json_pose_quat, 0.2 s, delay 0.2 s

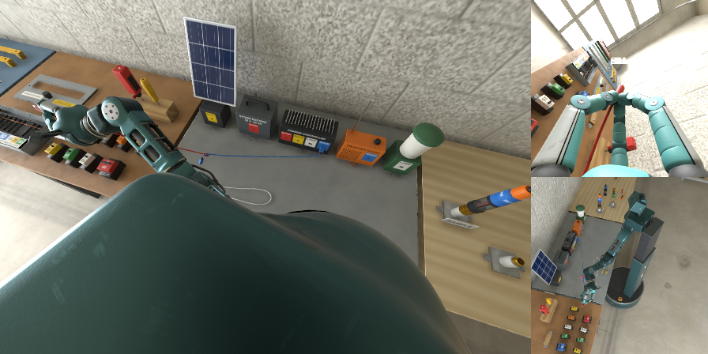R -16 721 325, -30 95 -3, 82 27 50, 1, tips 0 -10 152, 4 3 149, -9 5 152. Base. Head 41 64. Camera 76 41 720, 33 29 -90, 66 -75 0
{"arm": {"position": [-0.016, 0.721, 0.325], "rotation": [0.435, -0.261, -0.668, -0.545], "gripper": 0.001, "thumb": [0.000, -0.010, 0.152], "index": [0.004, 0.003, 0.149], "middle": [-0.009, 0.005, 0.152]}, "base": [0.000, 0.000, 0.000], "head": [0.723, 1.120]}

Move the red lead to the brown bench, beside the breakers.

{"arm": {"position": [-0.033, 0.729, 0.323], "gripper": 0.000, "thumb": [0.000, -0.004, 0.149], "index": [0.001, 0.001, 0.147], "middle": [-0.001, 0.001, 0.147]}}
